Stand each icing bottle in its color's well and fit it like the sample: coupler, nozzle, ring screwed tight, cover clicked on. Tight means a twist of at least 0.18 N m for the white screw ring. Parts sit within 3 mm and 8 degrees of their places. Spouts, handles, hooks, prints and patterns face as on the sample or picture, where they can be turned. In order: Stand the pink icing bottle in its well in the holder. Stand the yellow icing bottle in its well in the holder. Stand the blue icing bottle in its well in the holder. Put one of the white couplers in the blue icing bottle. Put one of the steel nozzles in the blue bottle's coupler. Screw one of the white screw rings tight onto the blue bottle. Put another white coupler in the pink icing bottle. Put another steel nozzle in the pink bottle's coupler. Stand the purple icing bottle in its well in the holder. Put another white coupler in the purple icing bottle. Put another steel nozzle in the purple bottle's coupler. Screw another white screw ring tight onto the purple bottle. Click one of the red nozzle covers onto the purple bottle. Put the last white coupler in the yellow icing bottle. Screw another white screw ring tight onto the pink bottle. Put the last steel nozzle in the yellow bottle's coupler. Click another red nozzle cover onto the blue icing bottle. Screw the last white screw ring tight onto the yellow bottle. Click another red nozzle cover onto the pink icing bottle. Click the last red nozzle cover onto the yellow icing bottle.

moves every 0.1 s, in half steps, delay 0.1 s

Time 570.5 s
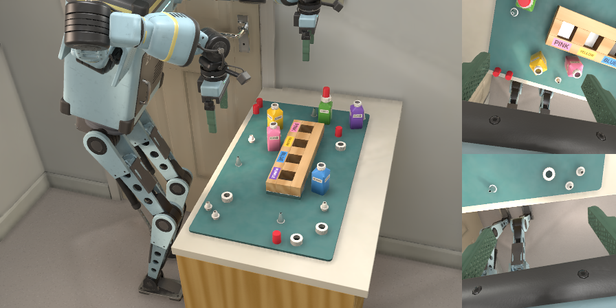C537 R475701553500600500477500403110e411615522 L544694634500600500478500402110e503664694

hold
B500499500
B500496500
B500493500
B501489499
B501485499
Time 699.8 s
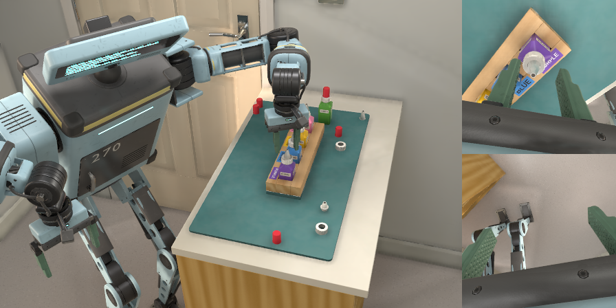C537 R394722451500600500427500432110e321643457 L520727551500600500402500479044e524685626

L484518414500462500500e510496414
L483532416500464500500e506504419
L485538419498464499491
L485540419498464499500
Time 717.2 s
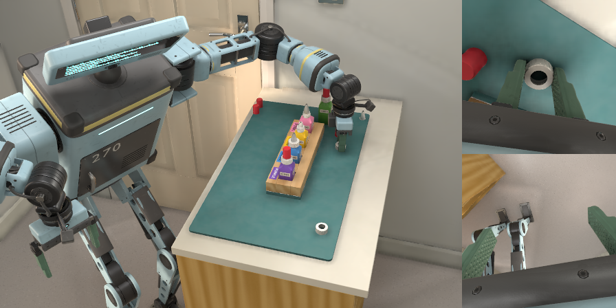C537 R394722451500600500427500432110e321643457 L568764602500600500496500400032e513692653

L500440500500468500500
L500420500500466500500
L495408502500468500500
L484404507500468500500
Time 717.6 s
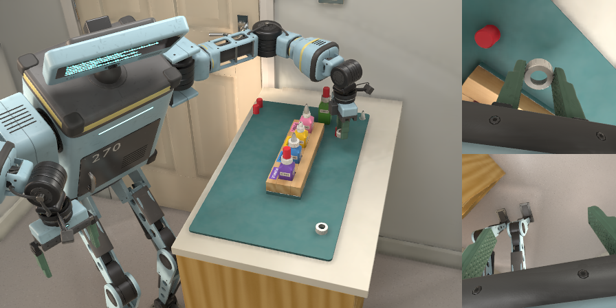C537 R394722451500600500426500432110e321643457 L568749602500600500520500402032e512691654

L468410515502468501500
L454420523502468501500
L439434530499468502500
L429448534499468502500
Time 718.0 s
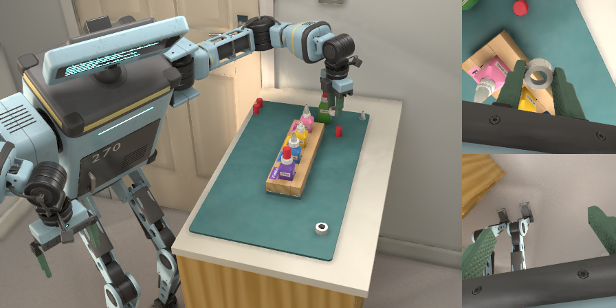C537 R394722451500600500426500432110e321643457 L560730606501600500543500410032e508688659

L425462537500468500500e455502549
L429472534500468500500e453504544
L445488526499468502500
L464502516499470502500
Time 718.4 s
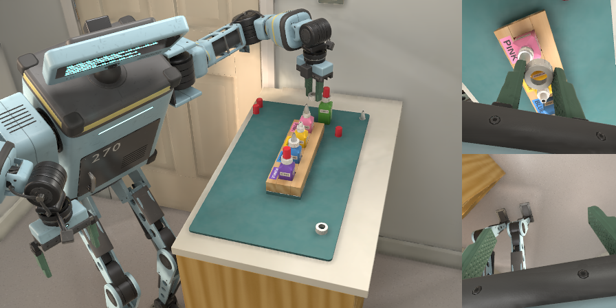C537 R394722451500600500427500432110e321643457 L544722613501600500564500423032e498687669

L484506507499480502500
hold
hold
hold
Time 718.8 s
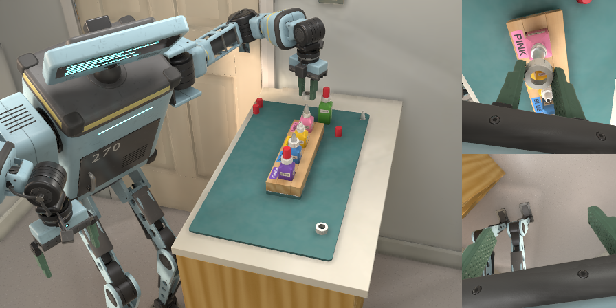C537 R394722451500600500426500432110e321643457 L541723615500600500573500431032e494687672

L500512500
L500526500
L502540501
L502548501
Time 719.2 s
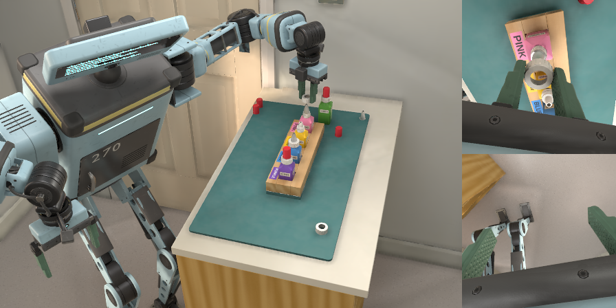C537 R394722451500600500427500432110e321643457 L541727615500600500572500431032e494687673

L500544500
L500534500
L500526500
L500518500
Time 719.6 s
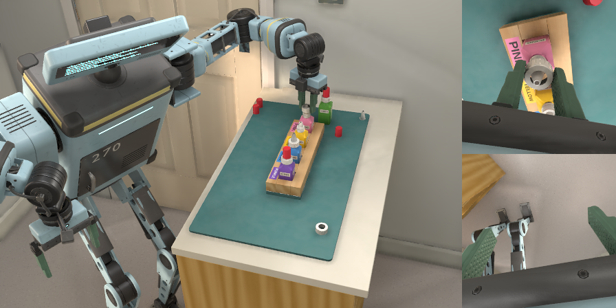C537 R394722451500600500427500432110e321643457 L541736615500600500572500431032e493687673

L500512500
L500514500
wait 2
L500506500
L499500502
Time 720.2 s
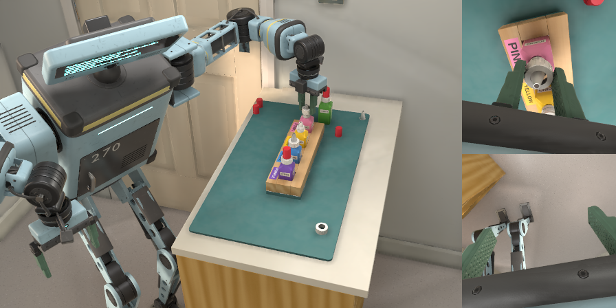C537 R394722451500600500427500432110e321643457 L541736615500600500572500431032e493686674

L499498502
L497498501
L497502501
L500508500
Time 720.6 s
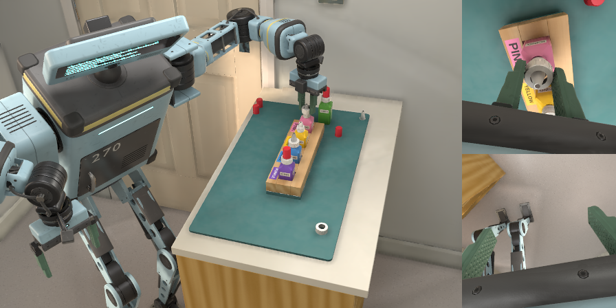C537 R394722451500600500427500432110e321643457 L541736615500600500572500431032e492686674

L500510500
L500508500
L500504500
hold
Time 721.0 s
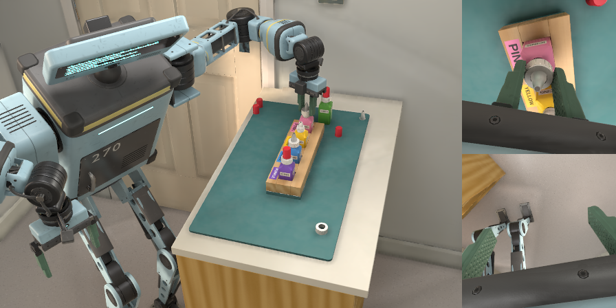C537 R394722451500600500426500432110e321643457 L541738615500600500572500431032e492686674

hold
L500502500
L500504500
L500500500
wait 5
L500500500500544500500
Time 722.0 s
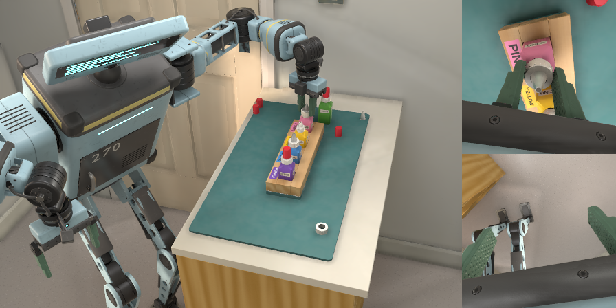C537 R394722451500600500427500432110e321643457 L541738615500600500572500431032e492686674

L500502500500588500500
L500502500500604500500
L500504500500604500500e500502500
L500504500500606500500
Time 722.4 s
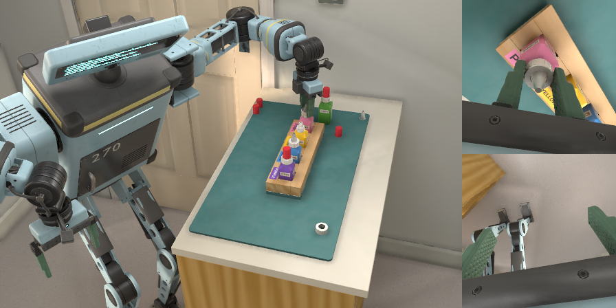C537 R394722451500600500426500432110e321643457 L541738615500600500529500404032e492686674

L499504502502604501500
L499504502502604501500e503502497
L499504502501606503500
L501504503501604503500
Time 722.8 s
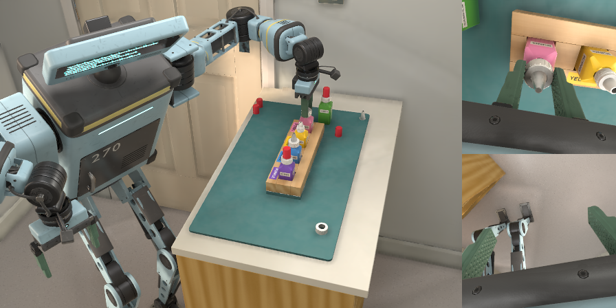C537 R394722451500600500426500432110e321643457 L541738615501600500452500412032e492686674

L501504503502604501500e499504502
L501504503500606500500
L501504503502604501500
L501504503502604501500e499502502
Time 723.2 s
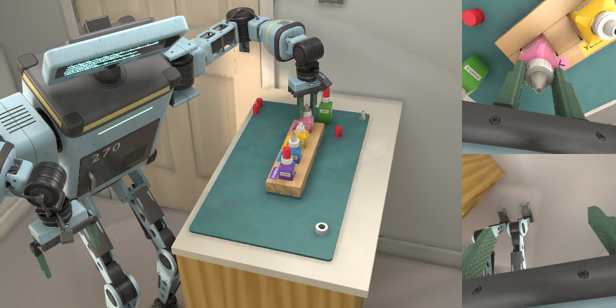C537 R394722451500600500426500432110e321643457 L541738615500600499404500472032e492686674

L501504503503604499500
L501504503501604498500
L501504503500604500500e500504500
L503504503502604501500
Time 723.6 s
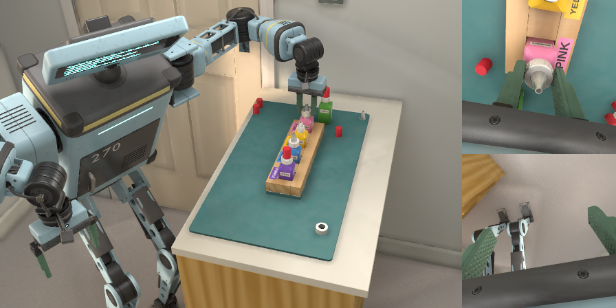C537 R394722451500600500427500432110e321643457 L541738615500600500413500548032e492686674

L503504503502606501500
L501504503500606500500
L501504503501604498500e500506500
L501504503501604498500
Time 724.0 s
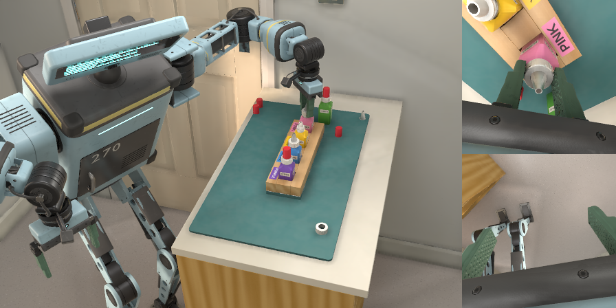C537 R394722451500600500427500432110e321643457 L541739615499600500473500596032e492686674

L504504501500604500500
L502504501500604500500
L502504501500598500500
L502504501500562500500e499508502
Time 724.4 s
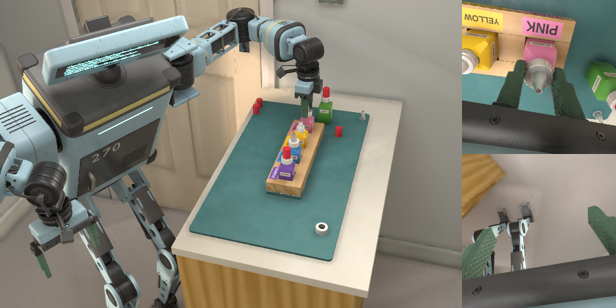C537 R394722451500600500427500432110e321643457 L541739615500600500549500587032e492686674

hold
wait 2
L500500500500500500500
hold
hold
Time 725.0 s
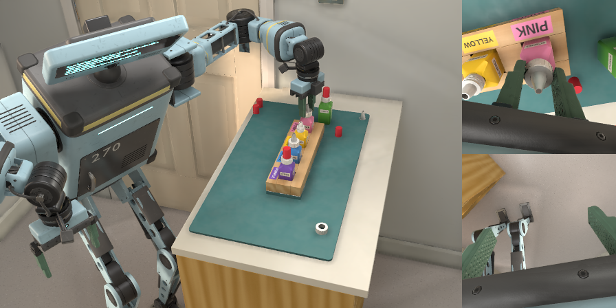C537 R394722451500600500426500432110e321643457 L541739615500600500571500571032e492687674

hold
L500502500501454498510
L500502500501408498500
L502500501500392500500
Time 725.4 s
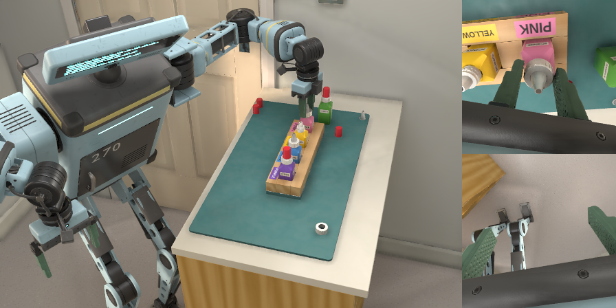C537 R394722451500600500427500432110e321643457 L541739615500600500552500585042e492687674

L500498500500390500500e503502497
L500498500500388500500
L500500500500388500500
L500500500500388500500e503502497
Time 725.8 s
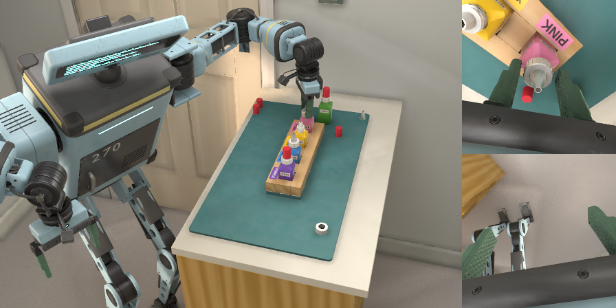C537 R394722451500600500427500432110e321643457 L541739615500600500472500596042e492687674

L500500500500390500500
L500500500500390500500
L500500500500390500500e499504502
L500500500500392500500
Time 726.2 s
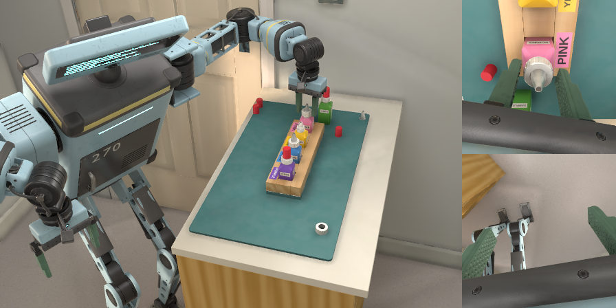C537 R394722451500600500427500432110e321643457 L541739615500600500410500544042e492686674

L500500500500390500500
L500502500502390501500
L500500500500390500500e500500500
L500500500500390500500
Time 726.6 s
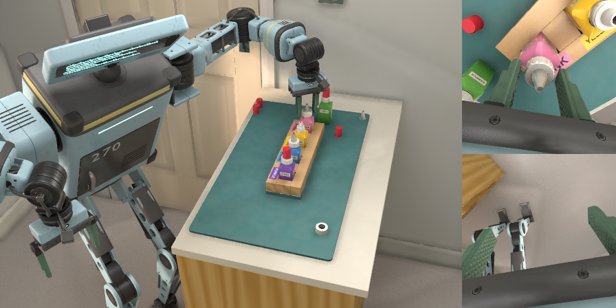C537 R394722451500600500426500432110e321643457 L541739615500600500407500464042e492686674

L500500500500390500500
L500500500501390498500e500502500
L500500500501390498500
L500500500500390500500
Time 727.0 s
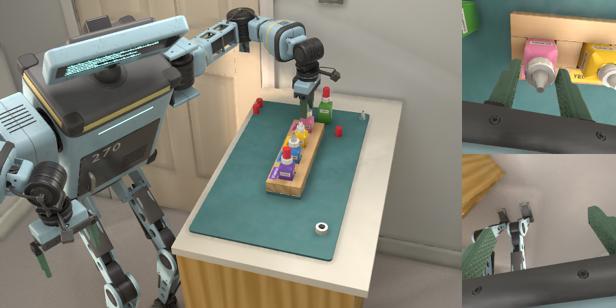C537 R394722451500600500426500432110e321643457 L541739615500600500464501407042e492686674

L500500500500390500500e499502502
L501500498500390500500
L501500498500390500500
L500500500500388500500
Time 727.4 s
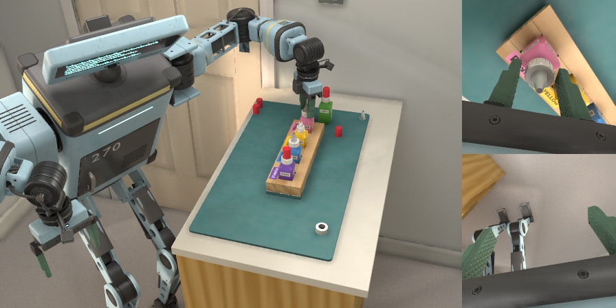C537 R394722451500600500426500432110e321643457 L541739615500600500544500410042e492687674

L500500500501390498500e500504500
L500500500501390498500
L500500500498390499500
L499500502500390500500
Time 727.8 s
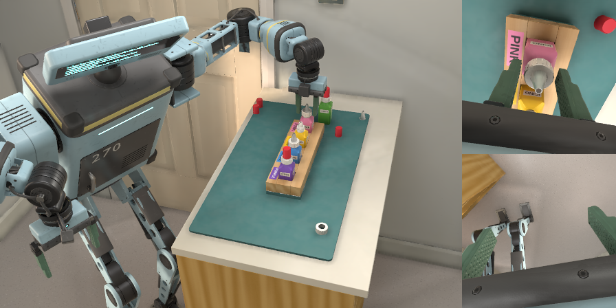C537 R394722451500600500427500432110e321643457 L541739615500600500596500472042e492686674

L500500500500398500500e499504502
L500500500500436500500
hold
hold
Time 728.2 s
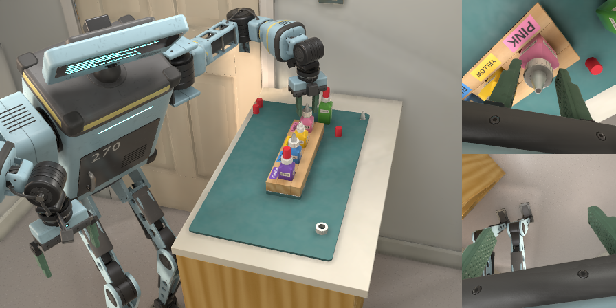C537 R394722451500600500426500432110e321643457 L541739615500600500595500531042e492686674

L500500500500500500500
hold
L500500500500508500487
L500500500500546500500
L501500498500588500500
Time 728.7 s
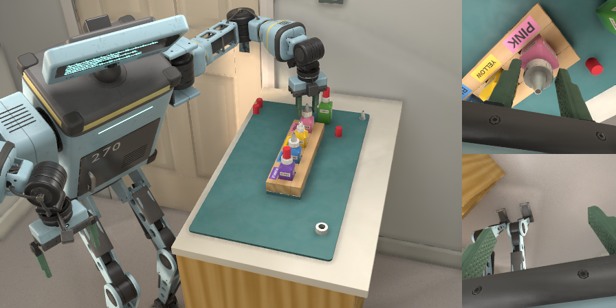C537 R394722451500600500427500432110e321643457 L541739615500600500597500525035e492686674

L500500500500606500500
L500500500500610500500e500504500
L500500500500610500500
L500502500500610500500
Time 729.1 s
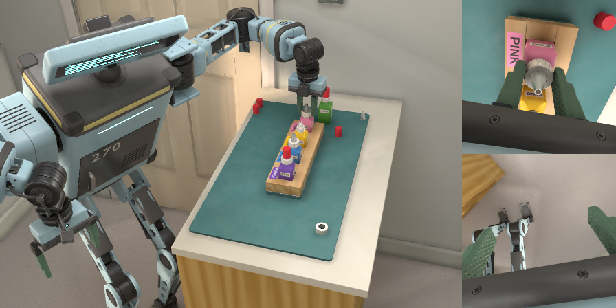C537 R394722451500600500426500432110e321643457 L541739615500600500586500449032e492686674

L500502500499610502500e499504502
L498504499501610503500
L500504500502610501500
L499504502500610500500
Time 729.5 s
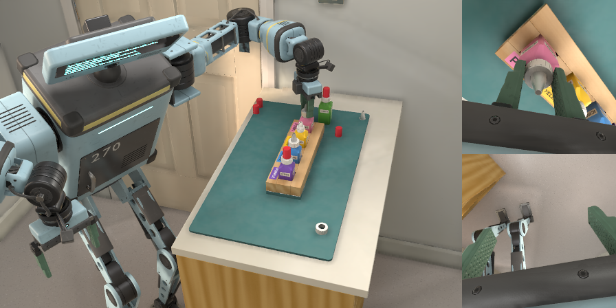C537 R394722451500600500426500432110e321643457 L541739615500600500521500402032e492687674

L499504502499612502500e500504500
L499504502502612501500
L499504502502610501500
L499504504502610501500
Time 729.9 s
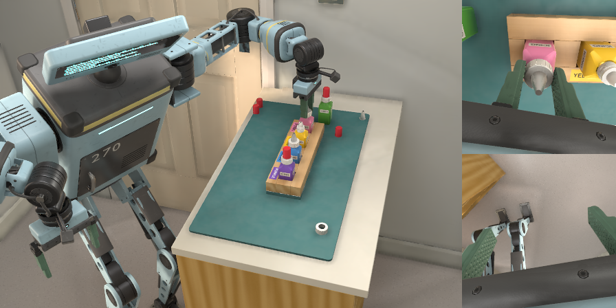C537 R394722451500600500426500432110e321643457 L541739615500600500441500419032e492687674

L500504504502610501500e499506502
L500504504502610501500
L500504504502610501500
L499504504502610501500
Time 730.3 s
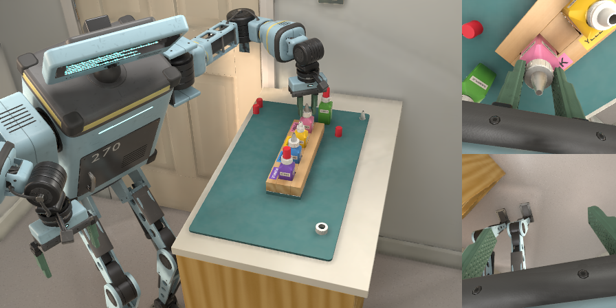C537 R394722451500600500426500432110e321643457 L541739615500600499401500488032e492687674

L500504504502610501500e500500500
L500504504502610501500
L500504504502610501500e499506502
L501504503503610499500
